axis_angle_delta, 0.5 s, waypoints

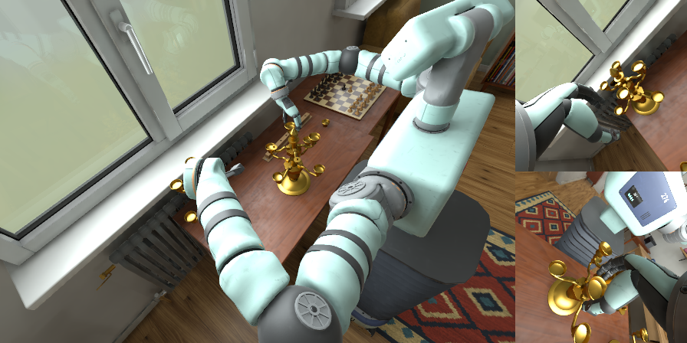R 451 -42 267, 3 5 -100, -96 27 -1, 52, tips 13 7 104, 21 72 105, 5 72 105. L 414 403 373, 0 0 -100, -100 1 0, 53, tips 13 -6 104, 20 -72 105, 6 -72 105. Base. Camera 37 536 909, 46 -41 -79, -76 -64 -11

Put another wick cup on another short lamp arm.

right position: -0.1 -0.1 1.8; rotation: -0.95 -0.31 0.00 0.2; gripper: 5.3; thumb: 0.0 0.0 0.0; index: 0.0 0.0 0.0; middle: 0.1 0.0 0.0
left position: 0.0 0.0 0.0; gripper: 5.3; thumb: 0.0 0.0 0.0; index: 0.0 0.0 0.0; middle: 0.0 0.0 0.0
base: 0.0 0.0 -0.1
